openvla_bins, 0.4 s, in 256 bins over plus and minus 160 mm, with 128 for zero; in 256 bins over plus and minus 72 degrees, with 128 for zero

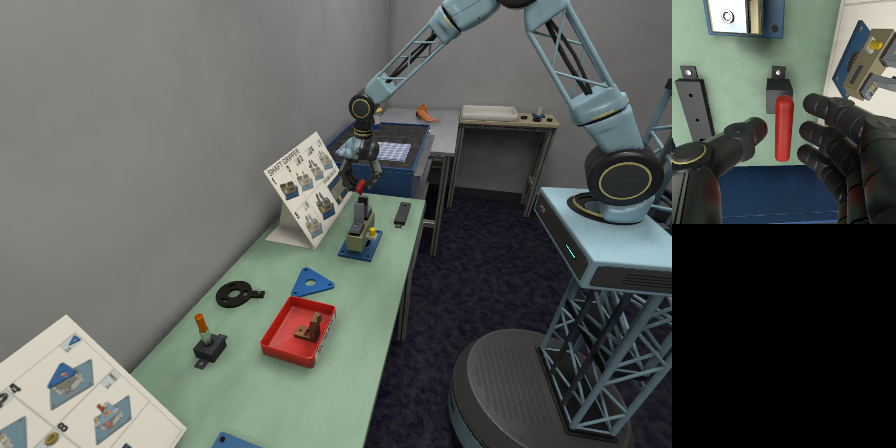R 86 -148 1172, -1 79 62, -94 -21 26, 32, tips 0 -29 176, 30 27 178, 0 26 178, -30 27 178. Camera 1511, -4 -85 -53

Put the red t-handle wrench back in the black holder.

128 121 124 128 128 128 80 128 121 128 128 133 128 128 135 128 128 135 128
